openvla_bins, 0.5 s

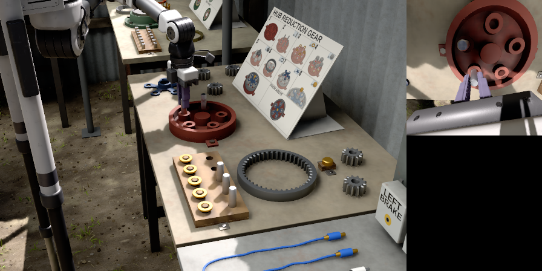R -59 -100 1491, 2 87 50, 49 43 -76, 17. Base. Camera 726, -1 -87 -50

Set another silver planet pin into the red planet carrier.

128 129 128 130 128 129 19 128 128 128
